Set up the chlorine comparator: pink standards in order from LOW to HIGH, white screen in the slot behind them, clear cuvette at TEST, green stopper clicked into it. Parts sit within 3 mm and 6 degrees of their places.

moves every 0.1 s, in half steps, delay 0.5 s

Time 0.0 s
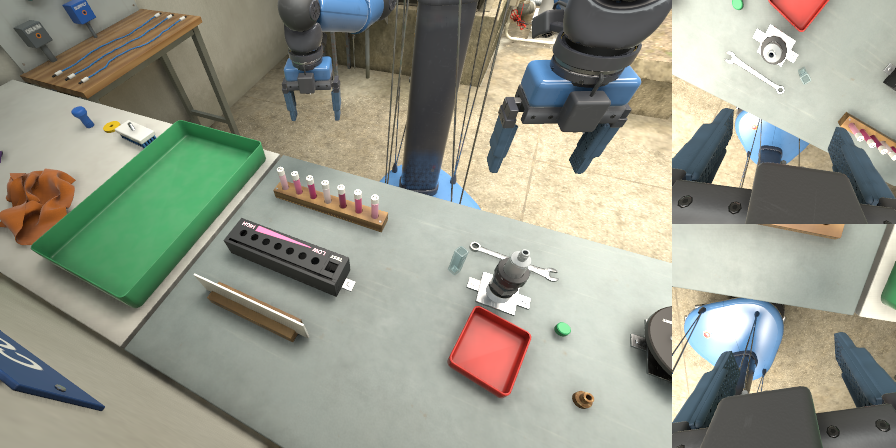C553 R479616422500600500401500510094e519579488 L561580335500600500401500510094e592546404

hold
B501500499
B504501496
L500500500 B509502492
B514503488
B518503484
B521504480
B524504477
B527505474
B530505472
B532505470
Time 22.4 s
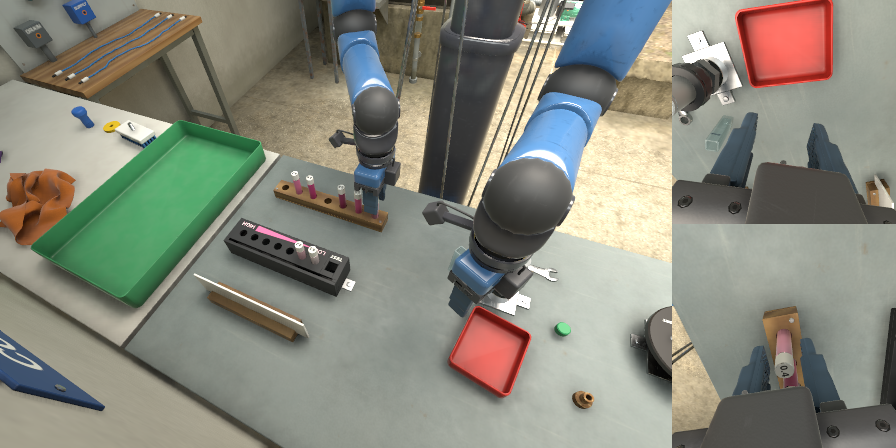C553 R511637369500600500456500410032e504579449 L543621307500600500420500440050e588578371

hold
R502478501
R497452500
R485434497
R468428489
R439448478
R413476469
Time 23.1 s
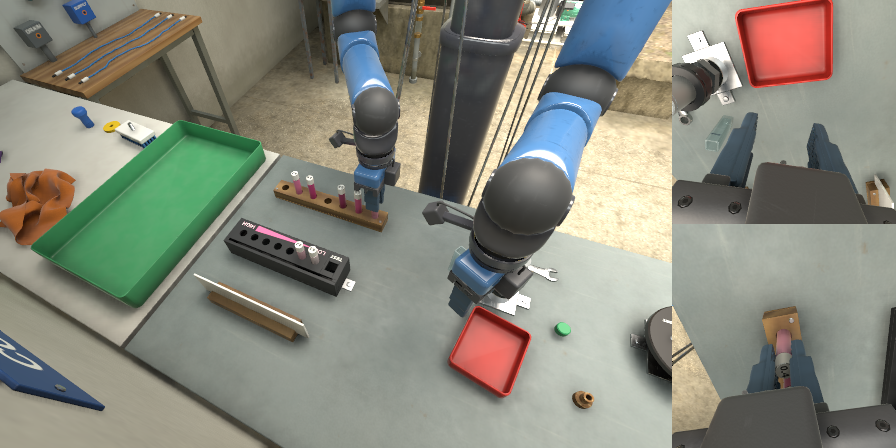C553 R511637369500600500456500410016e504579449 L543621307500600500420500440050e588578371

R403492464
R400498464
R399500462
R406500456
R418504446
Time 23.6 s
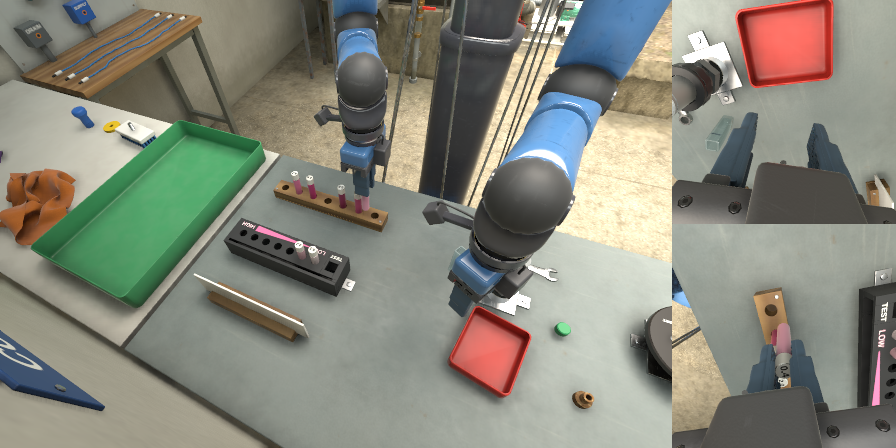C553 R501621366500600500456500410016e505580442 L543621307500600500420500440050e588578371

R433510439
R455510446
R473508458
R488504479
hold
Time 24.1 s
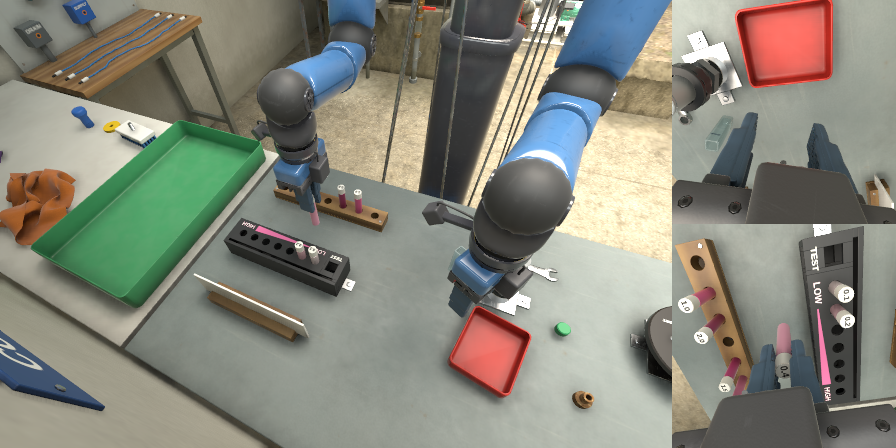C553 R474621355501600501456501410016e500579426 L543621307500600500420500440050e588578371

hold
R502500501
hold
R500506500
R500514500
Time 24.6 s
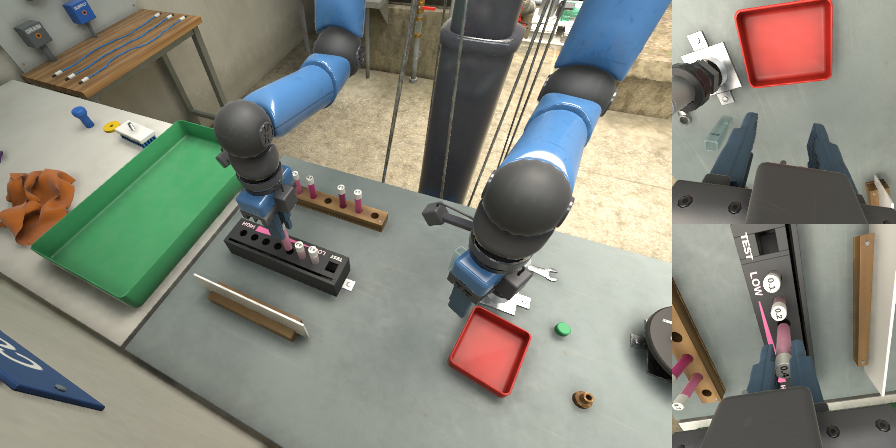C553 R465623344500600501456501410016e496577417 L543622306500600500420500440050e588578371

R502520501
R502522501
R502528501
R500538500
R500540500
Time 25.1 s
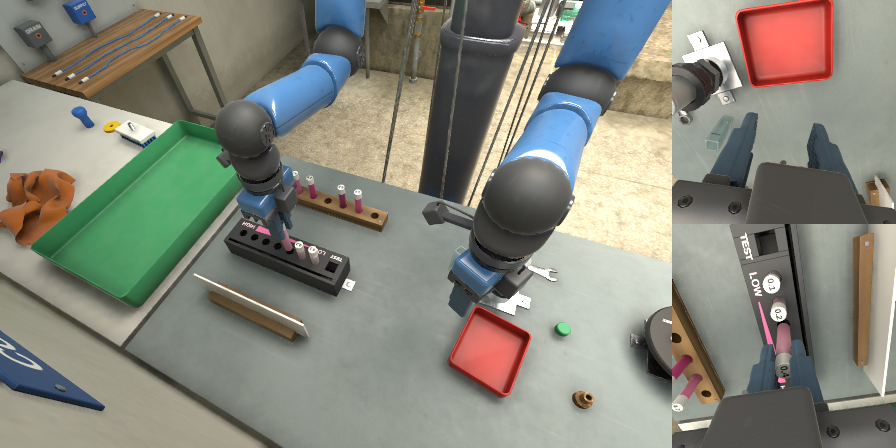C553 R465624344500600500456500410016e496577417 L543622307500600500420500440050e588578371

R500534500
R500522500500498500516
R500508500
hold
hold
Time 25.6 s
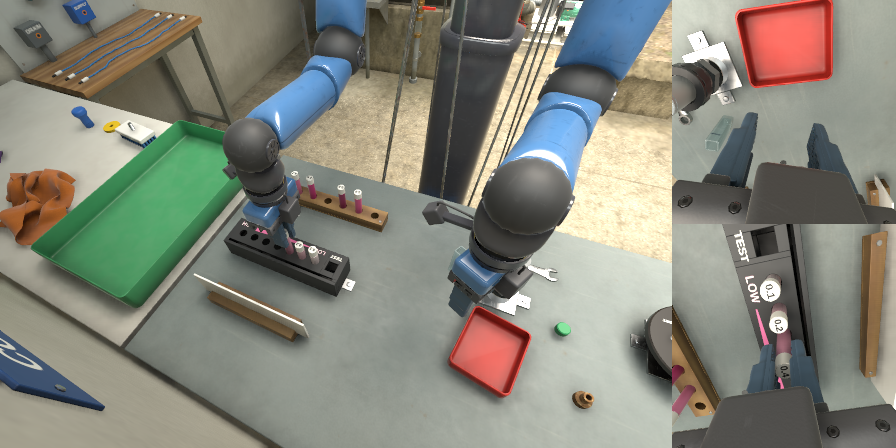C553 R465633344500600501456500410016e496577418 L543621307500600500420500440050e588578371

hold
hold
hold
hold
R500482500
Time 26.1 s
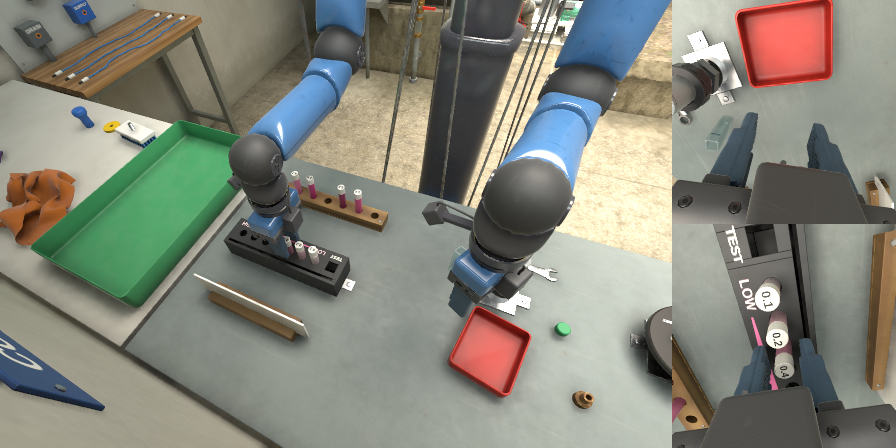C553 R465637344500600500457500410032e496577418 L543621307500600500420500440050e588578371

R500460503
R499442514
R498438530
R495458558
R495484585
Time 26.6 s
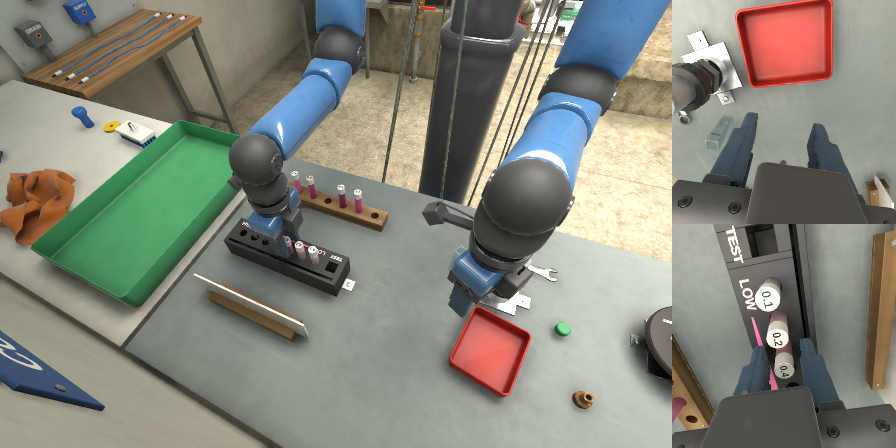C553 R465635344500600501457500410032e496577418 L543622307500600500420500440050e588578371

R494496597
R494500597
R495500595
R496502594
R501508587
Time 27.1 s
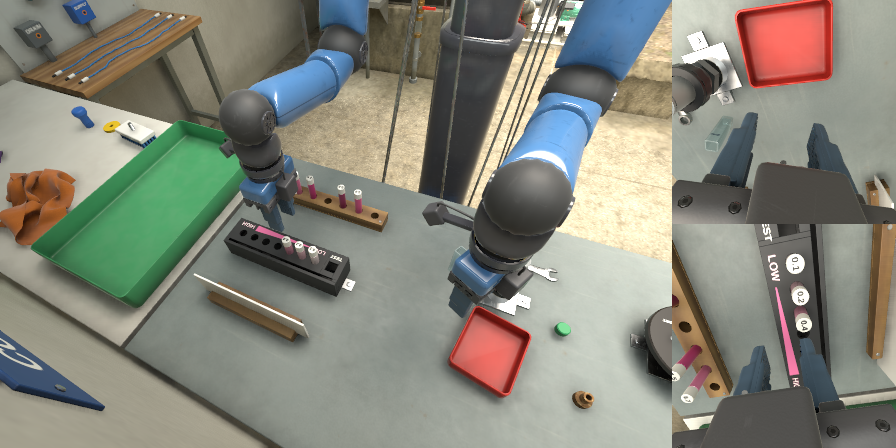C553 R464623356500600500457500410032e499579427 L543622306500600500420500440050e588578371

R509516576
R513518557
R513514537
R507508517
hold
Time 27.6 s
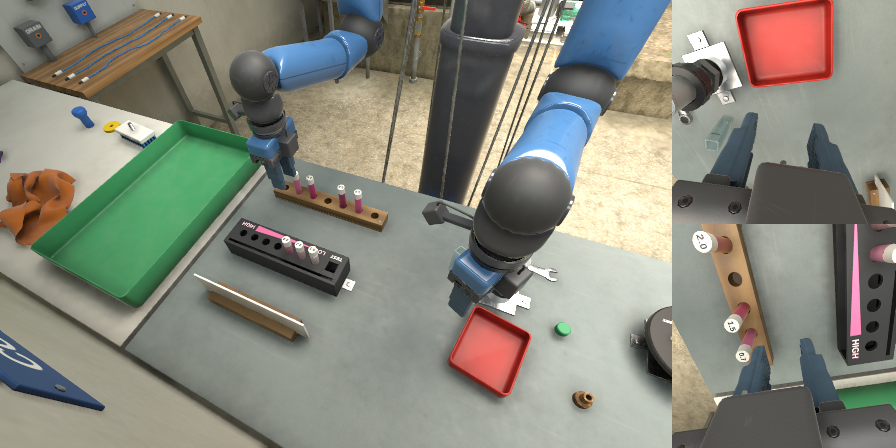C553 R463624382500600500457500410032e510580446 L543621307500600500420500440050e588578371

hold
hold
hold
R500520500
R500542500
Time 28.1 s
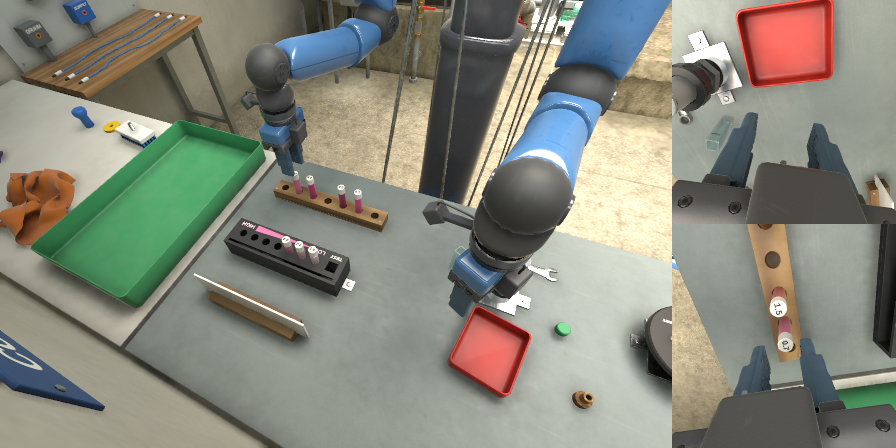C553 R466627391500600500457500410032e516578452 L543621307500600500420500440050e588578371

R500546500
R500540500
R500524500
hold
hold
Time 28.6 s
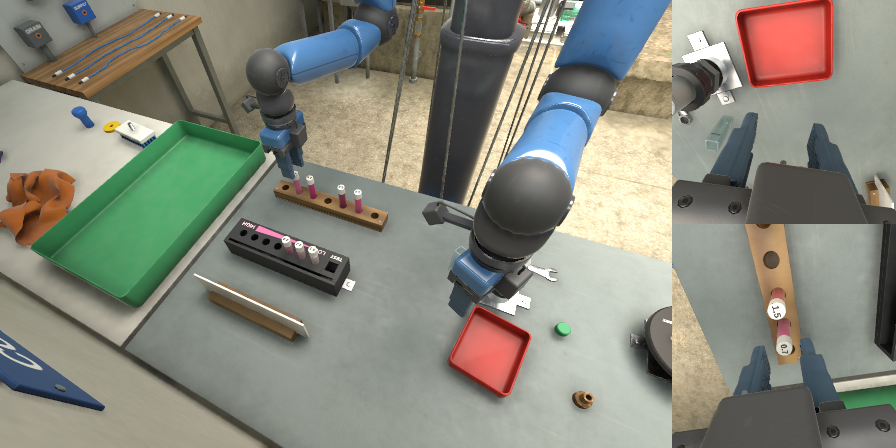C553 R466632391500600501457501410032e516578452 L543621307500600500420500440050e588578371

R500498500498502499480
hold
R500500500500500500500
hold
hold
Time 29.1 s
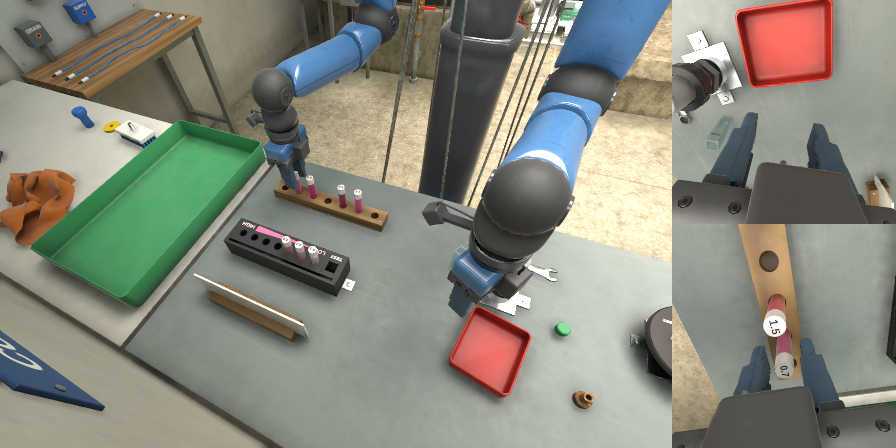C553 R466637391500600500457500410032e516578453 L543621307500600500420500440050e588578371

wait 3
R500478500
R500452497
R500432483
R498424462
R496448430
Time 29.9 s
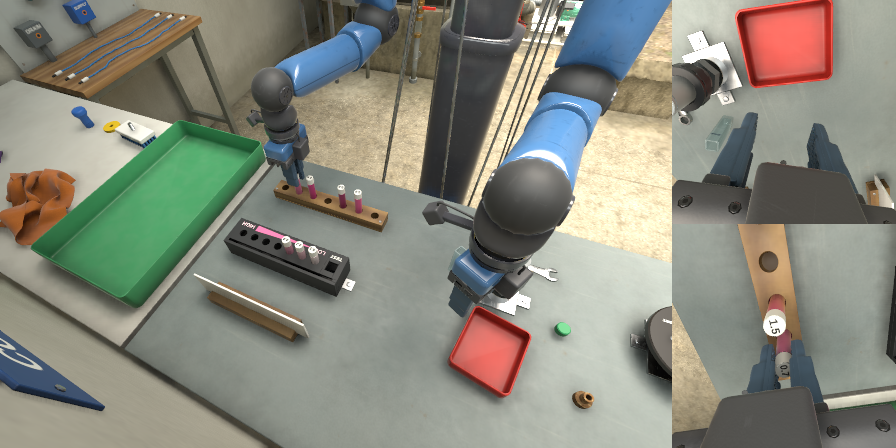C553 R466637391500600500457500410015e517578452 L543621307500600500420500440050e588578371

R494478402
R491494390
R488498390
R482502398
R475508408
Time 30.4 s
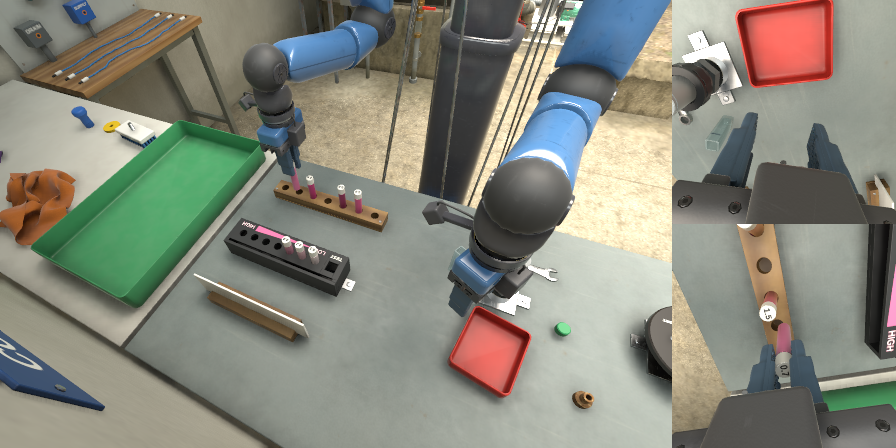C553 R465622385500600500457500410015e510580446 L543621307500600500420500440050e588578371

R477508429
R481506454
R490504480
R496502495
hold
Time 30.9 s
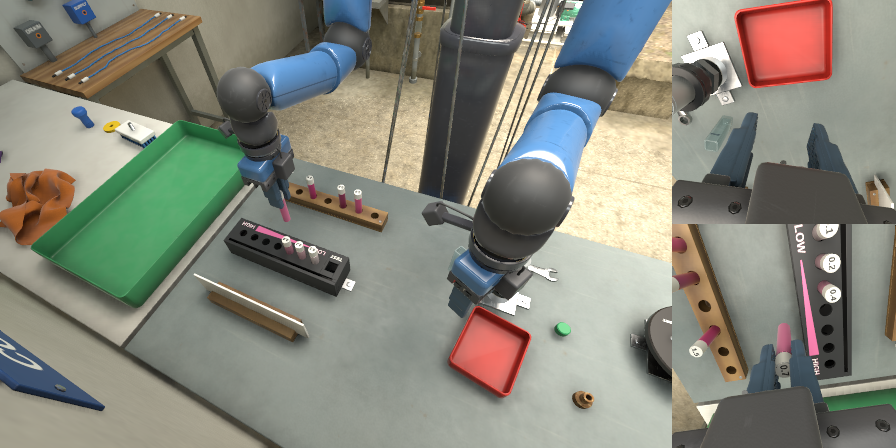C553 R462621356500600501457501410015e497578423 L543622306500600500420500440050e588578371

hold
R502508501
R502518501
R500524500
R500526500
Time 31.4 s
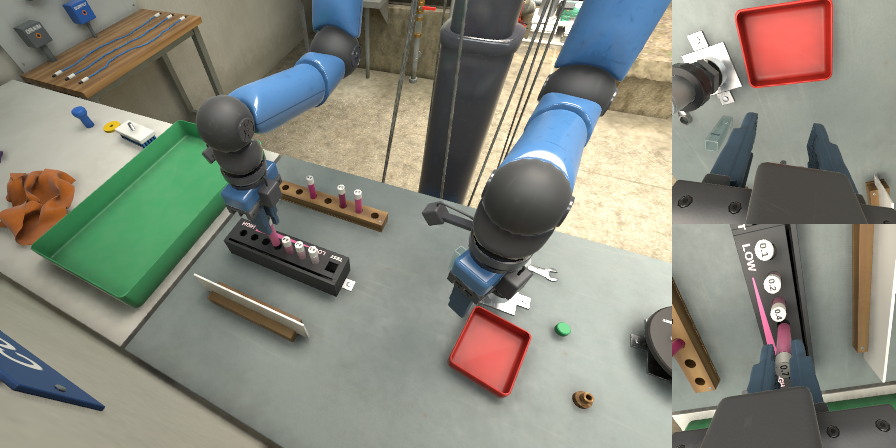C553 R458623347500600500457500410015e494577418 L543622307500600500420500440050e588578371

R502532501
R500538500
R500536500
R500528500500500500517
R500516500
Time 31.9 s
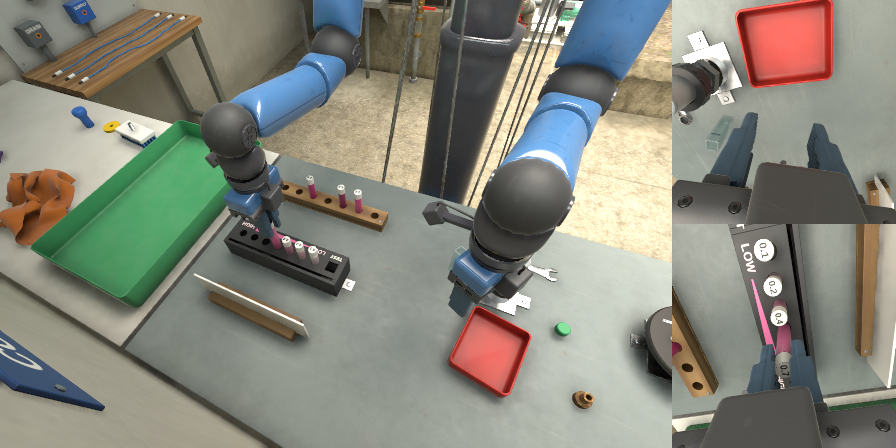C553 R458627347500600500457500410015e494577418 L543622307500600500420500440050e588578371

R500504500
hold
hold
hold
hold
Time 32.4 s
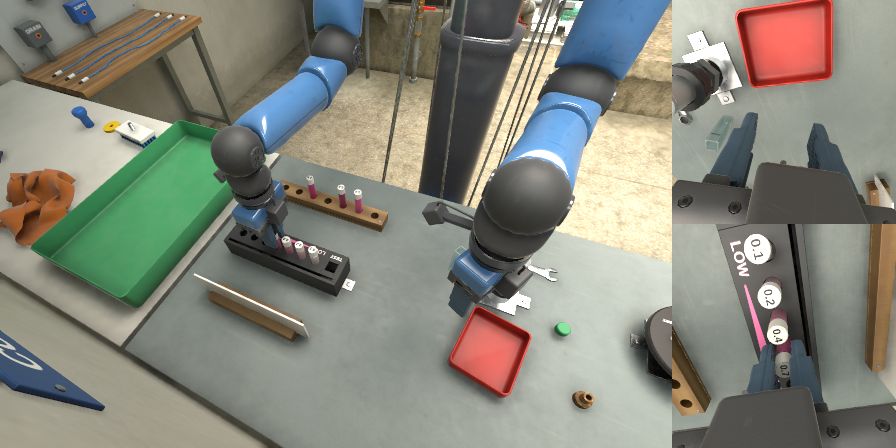C553 R459636347501600500457501410015e495577418 L543621307500600500420500440050e588578371

hold
R500480500
R503458502
R516442509
R536438519
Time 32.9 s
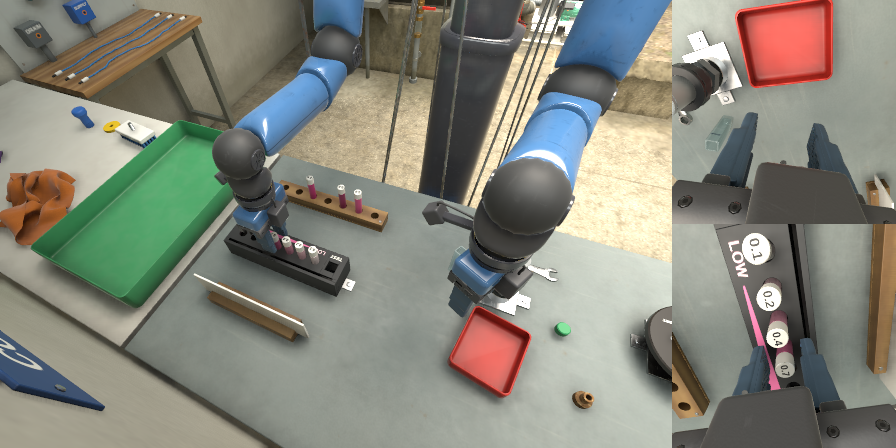C553 R459636347500600500457500410032e495577418 L543621307500600500420500440050e588578371

R560460529
R582486540500500500500
R590498546
R590500546
R590502546
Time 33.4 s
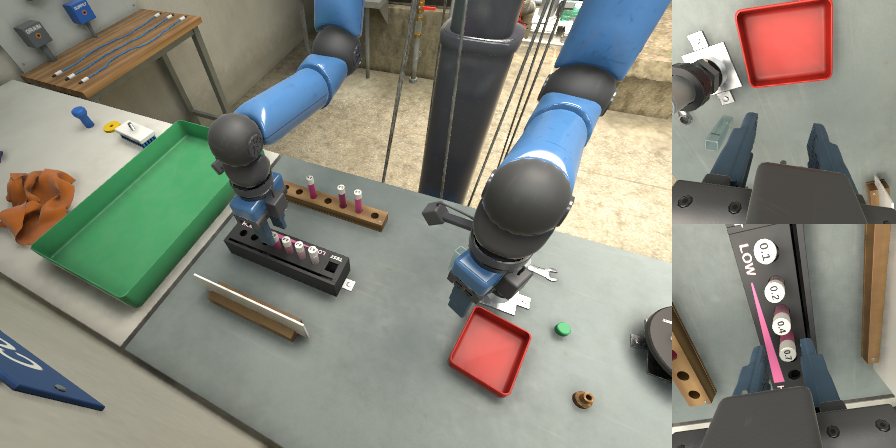C553 R461627349500600500457500410032e496578421 L543622307500600500420500440050e588578371

R588502546
R578508549
R566516553
R544518544
R524516532
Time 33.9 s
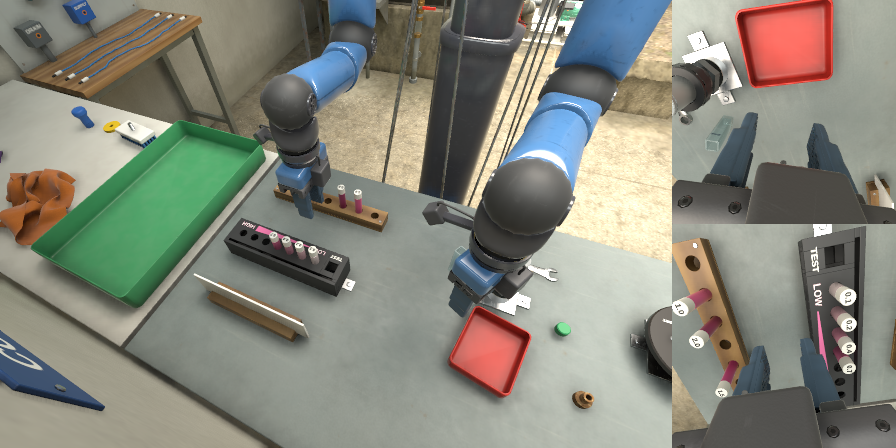C553 R484623360500600500457500410032e505580437 L543621307500600500420500440050e588578371

R510510517
R504502505
hold
hold
R500522500
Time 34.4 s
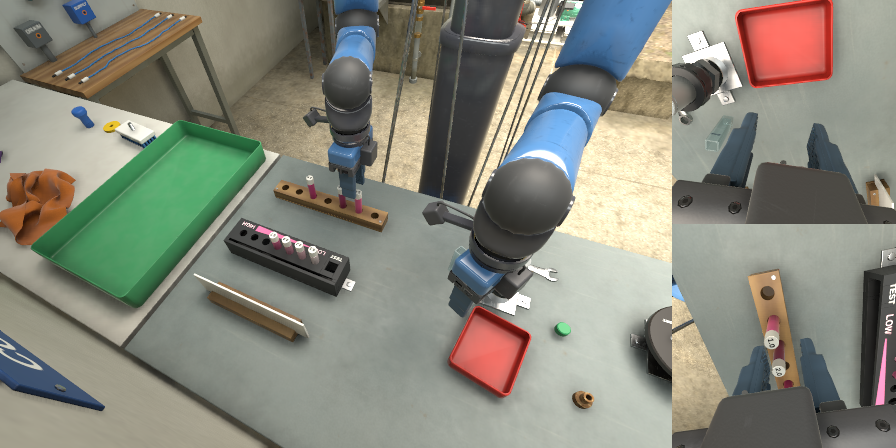C553 R501626373500600500457500410032e506579452 L543621307500600500420500440050e588578371

R500542500
R500546500
R498540499
R498524499
hold
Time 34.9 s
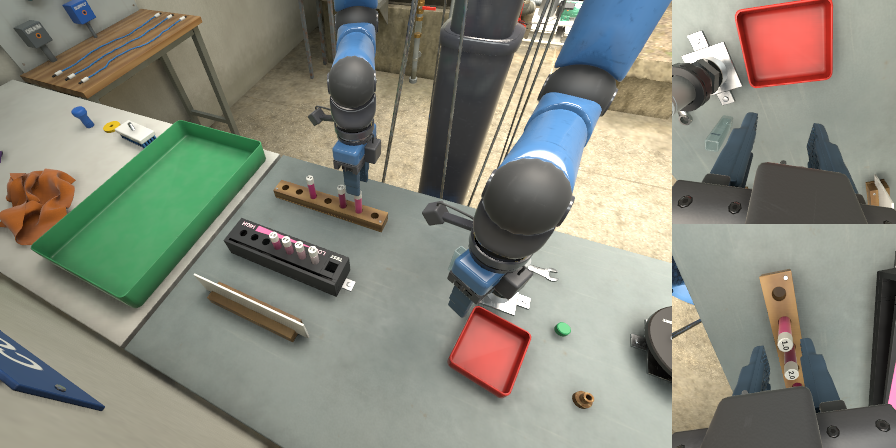C553 R502627374500600500457500410032e506579453 L543622307500600500420500440050e588578371

hold
R502498501500500500480
hold
R500500500
hold
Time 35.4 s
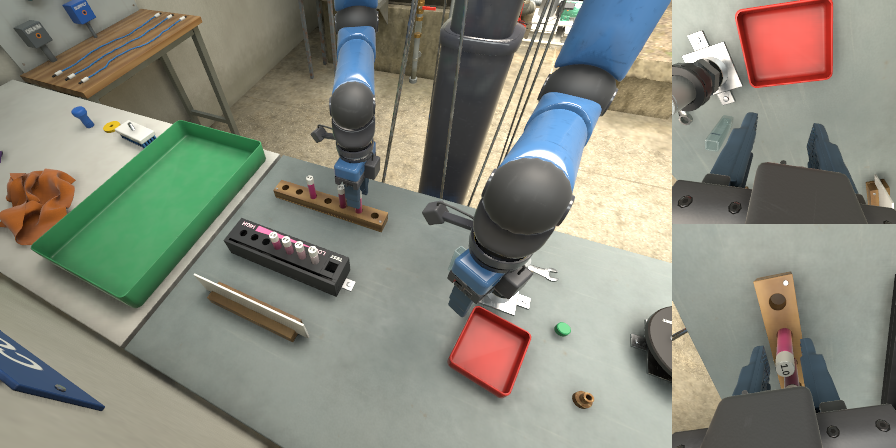C553 R502637374500600500457500410032e506579454 L543621307500600500420500440050e588578371

hold
hold
hold
hold
R500476500
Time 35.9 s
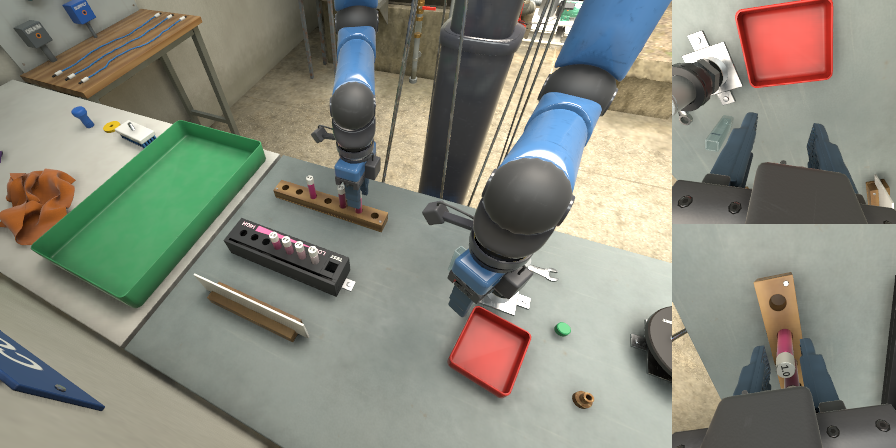C553 R502637374500600500457500410017e506579454 L543621307500600500420500440050e588578371

R497452500
R482432497
R461426489
R432450481
R407480475
R394494473
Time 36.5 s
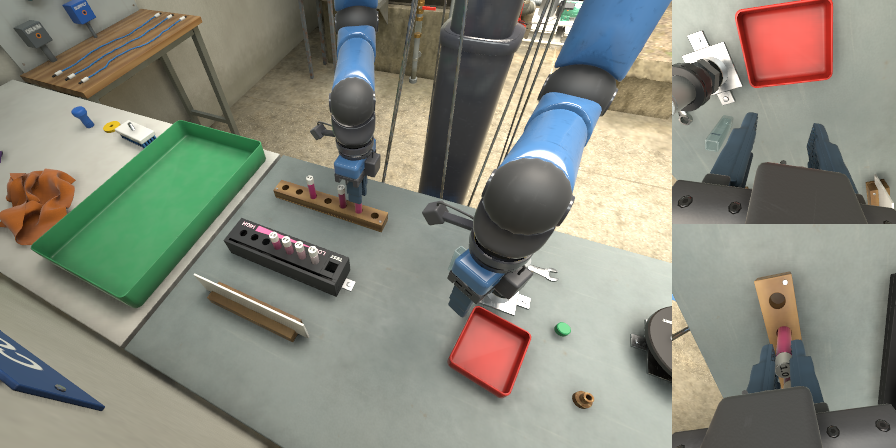C553 R501632374500600500457500410016e506579453 L543621307500600500420500440050e588578371

R392498471
R393498470
R395500464
R408504450
R425510440
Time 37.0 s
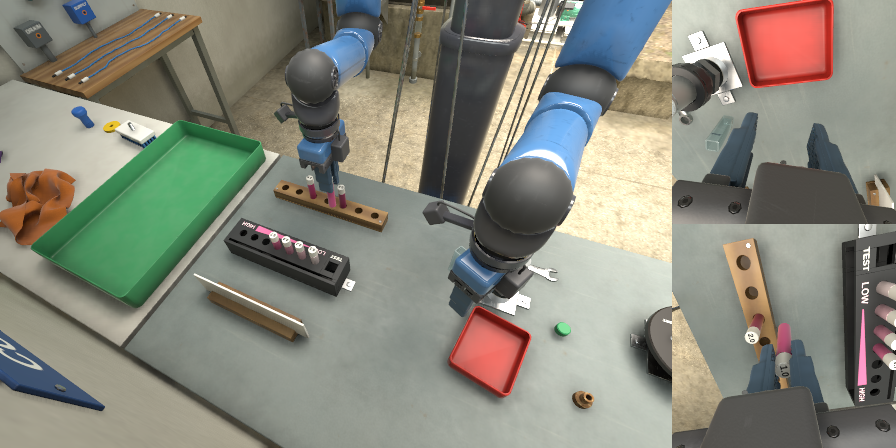C553 R482621368501600500457501410016e506580442 L543621307500600500420500440050e588578371

R449510444
R473508456
R489506477
hold
hold
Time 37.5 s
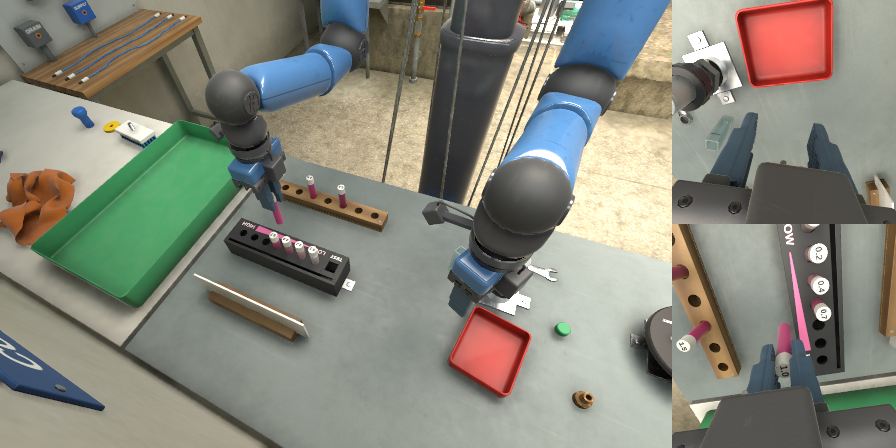C553 R455622357501600500457501410016e496578423 L543621307500600500420500440050e588578371

R502498501
R500500500
R500508500
R500518500
R502522501
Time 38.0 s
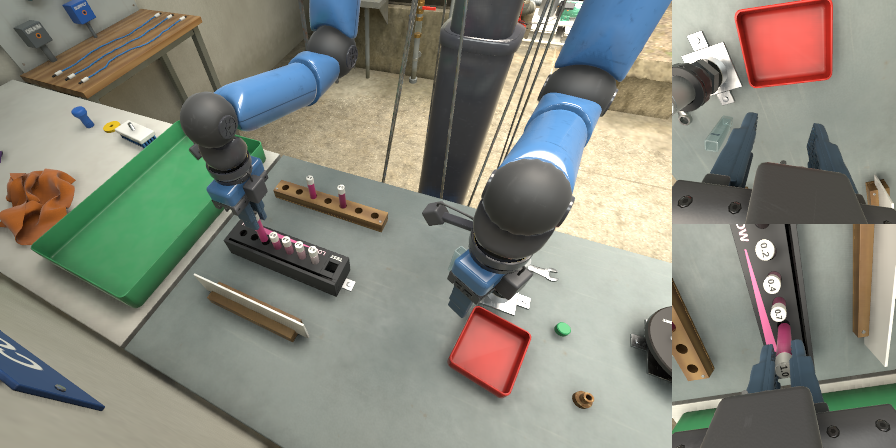C553 R452623351500600500457500410016e492577418 L543621307500600500420500440050e588578371

R502526501
R502534501
R500540500
R500536500
R500528500499500502516
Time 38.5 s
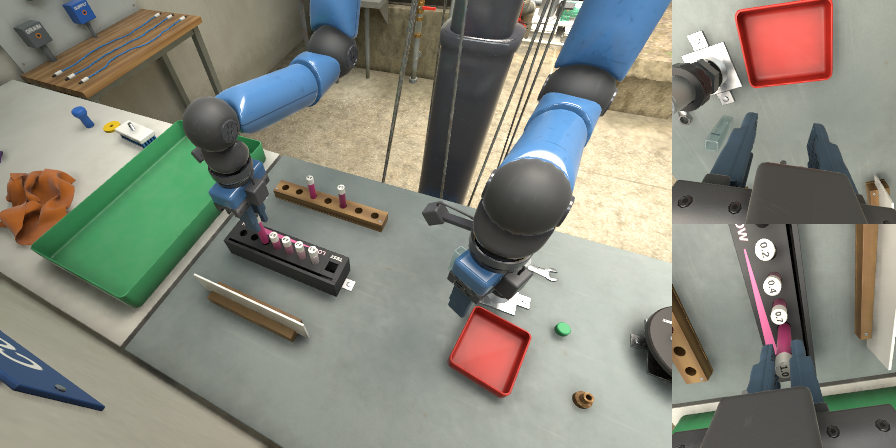C553 R452626351500600500457500410016e493577418 L543622307500600500420500440050e588578371

R500516500
hold
hold
hold
hold
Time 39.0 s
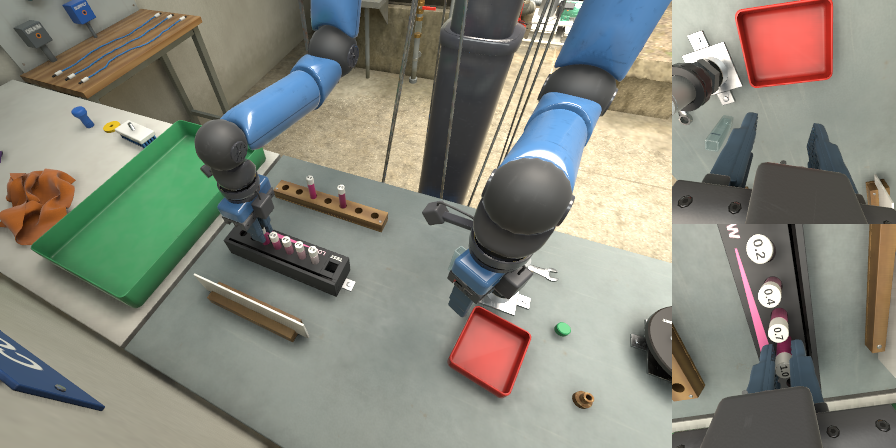C553 R452636351500600500457500410016e493577419 L543622307500600500420500440050e588578371

hold
hold
R500478500
R502456504
R512440518
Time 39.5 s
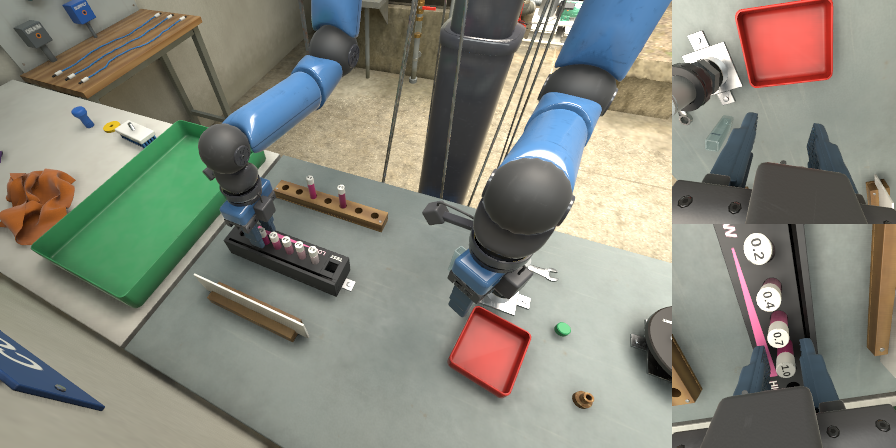C553 R452636351500600500457500410032e493577419 L543621307500600500420500440050e588578371

R525438538
R543462561
R554488579
R557498588
R559502589
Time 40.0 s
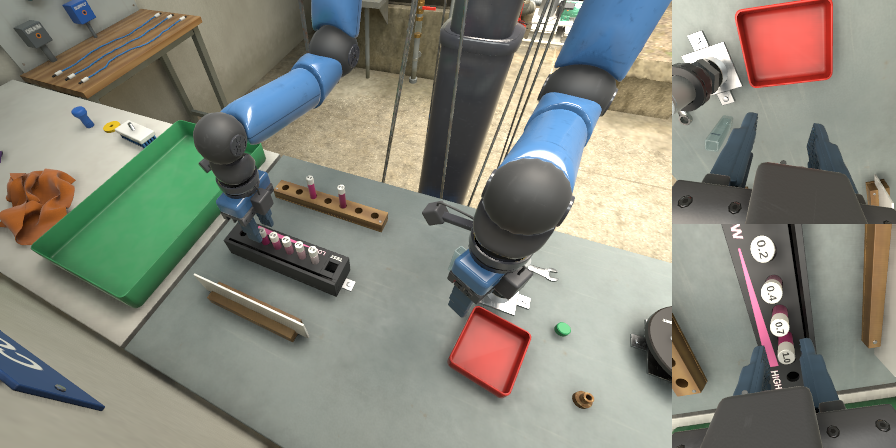C553 R453628352500600500457500410032e494578421 L543622307500600500420500440050e588578371

R555508584
R546514576
R532518558
R521516540
R510510520
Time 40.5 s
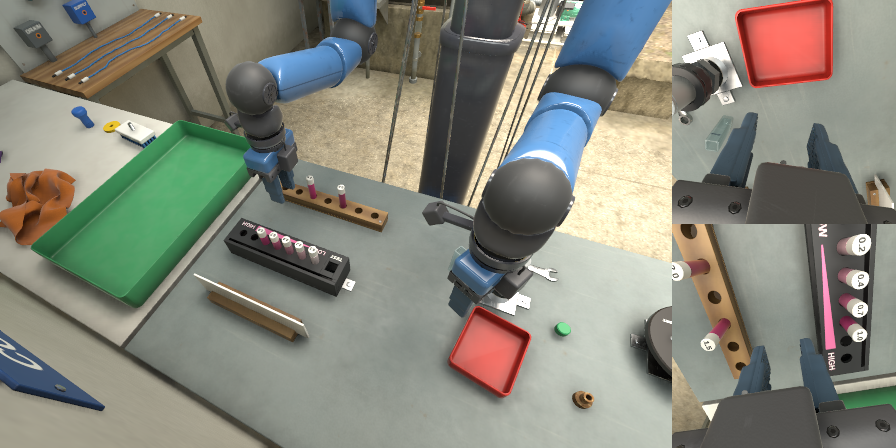C553 R467623373499600499457499410032e506580441 L543621307500600500420500440050e588578371

hold
hold
hold
R500520500
R500542500
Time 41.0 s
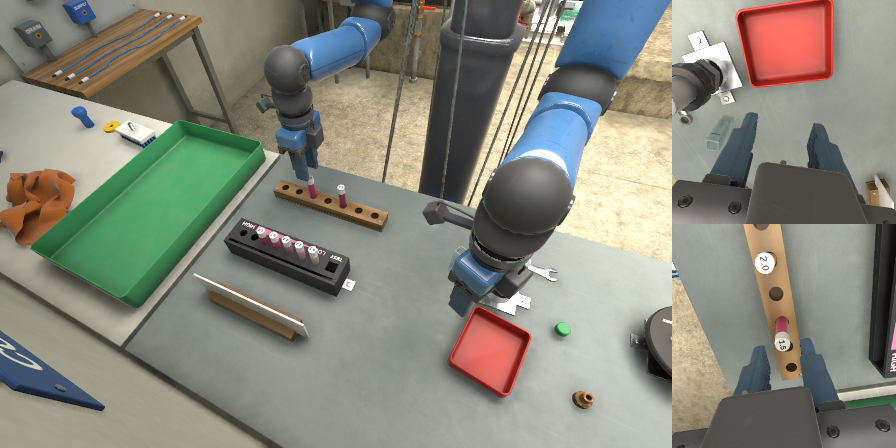C553 R475627387499600500457499410032e515578456 L543621307500600500420500440050e588578371

R500546500
R500540497
R500524497
hold
hold
